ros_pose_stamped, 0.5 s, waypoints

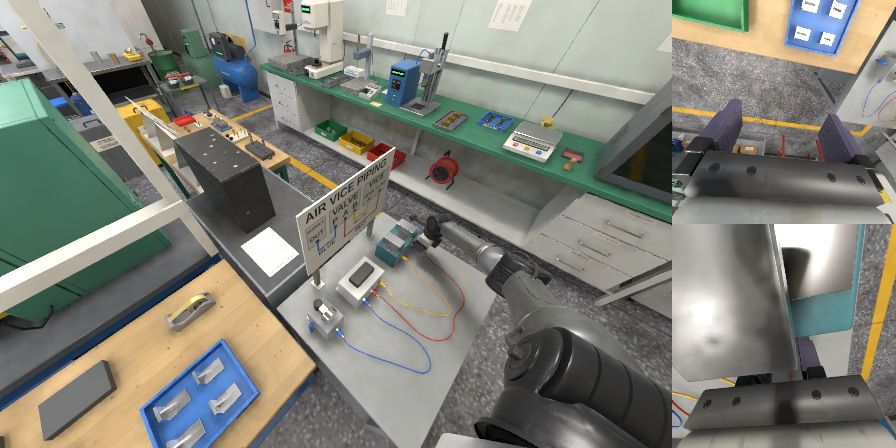R 327 -719 903, 15 0 -99, 0 -100 0, 31. L 403 331 1397, 0 0 -100, 0 -100 0, 94. Base. Camera 213 -56 1717, 44 -47 -77, -73 -69 0
right_pose: {position: {x: 0.3267, y: -0.7194, z: 0.9027}, orientation: {x: 0.997, y: -0.001, z: 0.077, w: 0.001}}
right_gripper: {position: 0.0315}
left_pose: {position: {x: 0.4034, y: 0.3313, z: 1.3971}, orientation: {x: -1.000, y: 0.000, z: 0.000, w: 0.000}}
left_gripper: {position: 0.0940}
base: {forward: 0.0000, left: 0.0000, turn_left: 0.000}

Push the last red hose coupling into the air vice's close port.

right_pose: {position: {x: 0.2729, y: -0.7201, z: 0.9656}, orientation: {x: 0.997, y: -0.001, z: 0.077, w: 0.001}}
base: {forward: 0.0001, left: 0.0000, turn_left: 0.000}
